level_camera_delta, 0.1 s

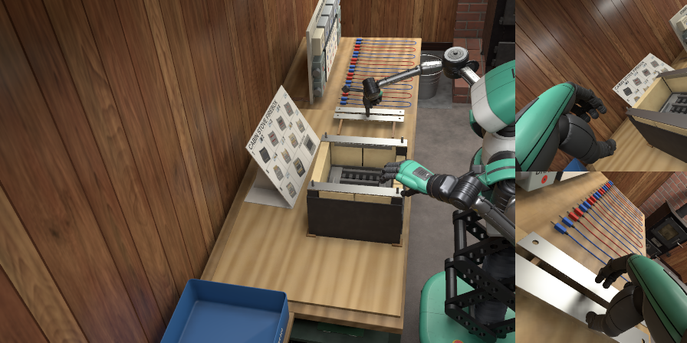R 339 1293 1936, 2 100 8, 24 -8 97, 45, tips 15 17 124, 24 77 125, 7 77 125, -10 40 66, -21 39 60. L 268 953 1063, -37 82 44, 53 57 -62, 42, tips 15 -18 125, 22 -75 126, 4 -75 125, -13 -76 122, -28 -77 109. Base. Camera 1360, -7 63 77, 99 11 0

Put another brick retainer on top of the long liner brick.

R501514500500500500499t500500500m500500500r500500500l500500500 L500500499500500500500t500500500i500500500m500500500r500500500l500500500
